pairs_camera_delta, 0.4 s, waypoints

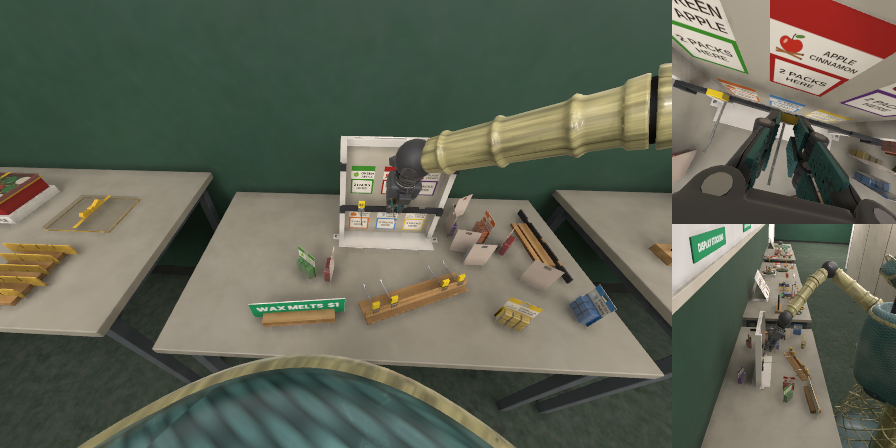R 180 -63 768, 2 35 94, 100 3 -3, 19. Base. Head 33 45. Camera 698, 0 -71 -71

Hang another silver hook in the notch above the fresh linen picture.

position x=+3 y=+0 z=+16 rotation rx=+0.5 ry=-0.4 rz=+0.4 grip=-7 | base forward=+0 left=+0 turn_left=+0.0
